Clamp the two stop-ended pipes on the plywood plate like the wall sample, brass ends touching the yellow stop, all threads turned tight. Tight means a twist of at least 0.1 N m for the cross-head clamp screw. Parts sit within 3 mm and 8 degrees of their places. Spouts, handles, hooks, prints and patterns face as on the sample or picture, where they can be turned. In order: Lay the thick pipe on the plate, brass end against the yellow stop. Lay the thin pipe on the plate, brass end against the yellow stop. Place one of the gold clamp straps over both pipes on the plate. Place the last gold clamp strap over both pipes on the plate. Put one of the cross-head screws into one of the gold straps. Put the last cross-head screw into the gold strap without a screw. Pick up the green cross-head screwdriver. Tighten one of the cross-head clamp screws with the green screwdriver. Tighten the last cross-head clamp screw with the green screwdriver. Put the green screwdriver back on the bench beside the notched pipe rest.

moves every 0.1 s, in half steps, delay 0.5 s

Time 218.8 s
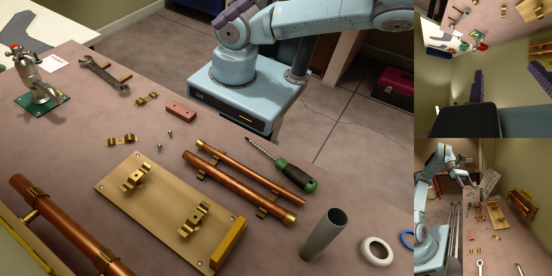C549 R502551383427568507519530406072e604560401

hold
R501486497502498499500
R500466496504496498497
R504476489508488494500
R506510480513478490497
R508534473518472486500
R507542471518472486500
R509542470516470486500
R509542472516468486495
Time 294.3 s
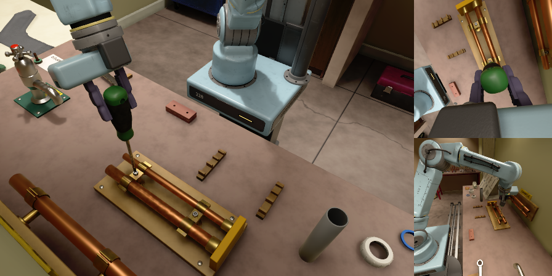C549 R472577335532590470434499425032e522518397

R498510501500490500500
R498516501500484500500e494512487
R501512497500512500500
R506512493501550502500
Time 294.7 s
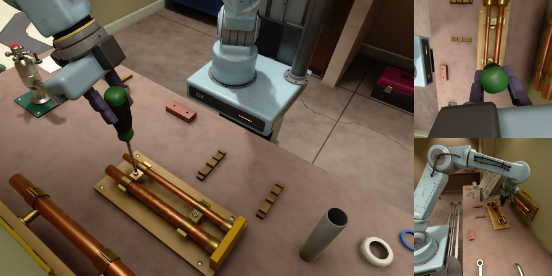C549 R471577336541590483463499407032e515521394

R509512490501580502500
R509512485503598501500
R506512484504604500500
R503512483504604500500
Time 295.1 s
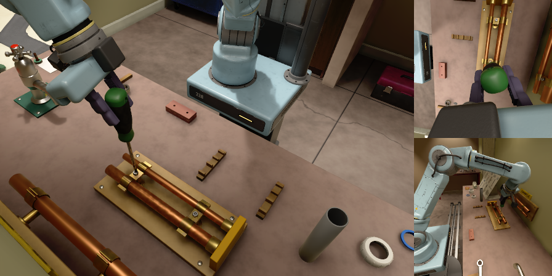C549 R471578337542590486469499405032e514522393

R502512484504604500500e611560450
R500512485504604500500e608584437
R495512485504604498500e594602432
R493512485502600499500e570610432
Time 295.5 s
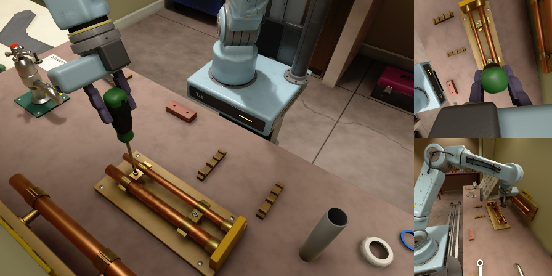C549 R472578335528589465425498434032e528520393

R490512487502596499500e548612435
R489512490502594499500e525612438
R488512492500598500500e505608443
R485506496501600502500e484594450
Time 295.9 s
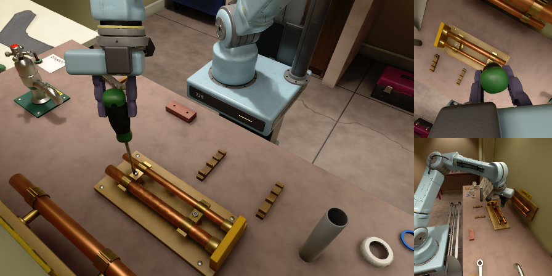C549 R472578332495590456400498506032e551531385

R483506497500604500500e464580455
R481506502501608502500e445562459
R485506505501604502500e439538470
R485506507501588502500e449502488
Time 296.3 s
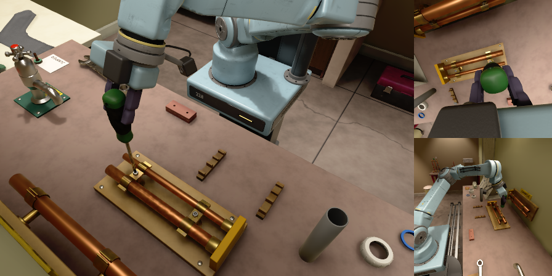C549 R471578330467590471430498572032e561554371

R489502505500562500500e462482499
R496494502498518501500e491484504
R504486498498474501500
R511484495498430501500
